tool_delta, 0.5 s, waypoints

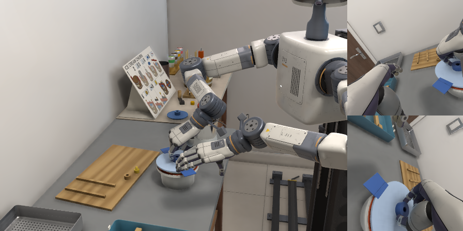R -3 695 1242, -18 95 25, -88 -4 -48, 16, tips 15 27 124, 14 70 125, 7 45 63, -11 43 56, -22 42 51. L 63 647 1071, -31 93 21, 95 30 8, 96, tips 15 24 117, 21 -117 118, 4 -117 119, -13 -118 115, -28 -115 95. Base. Camera 799, -1 40 92, 100 3 0

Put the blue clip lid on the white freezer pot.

R504499509500500500485t502525491i504474491m500500501r500500500l500500500 L500500500t500500500i500500500m500500500l500500500
